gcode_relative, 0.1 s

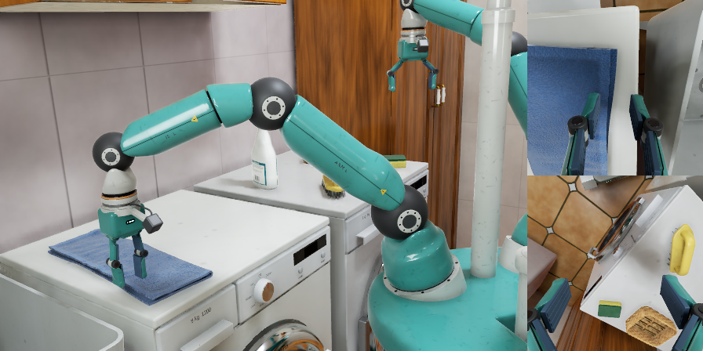R 475 -59 299, 0 0 -100, 21 98 0, 96. L 115 721 49, 1 0 -100, -54 84 0, 34. Camera -825 674 469, 94 -22 -26, -24 -97 -5

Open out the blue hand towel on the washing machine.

T2 G91 G1 X0.4 Y-0.6 Z-7.9
